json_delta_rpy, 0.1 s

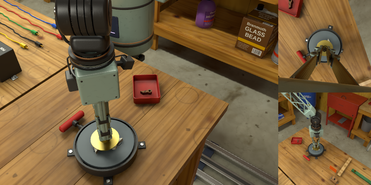R 683 508 94, 0 0 -100, 58 81 0, 16. Camera 963 853 660, -55 -45 -70, -62 78 -1

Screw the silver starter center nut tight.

{"arm": {"rotation": {"roll": 0.0, "pitch": 0.0, "yaw": -8.6}, "grip": 0.00}}
